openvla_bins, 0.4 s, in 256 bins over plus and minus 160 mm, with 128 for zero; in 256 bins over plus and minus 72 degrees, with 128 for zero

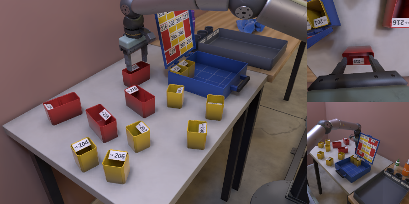R -62 -148 1010, 3 73 69, -69 51 -51, 68. Camera 540, -3 -82 -57

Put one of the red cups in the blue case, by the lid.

128 144 143 128 128 128 159
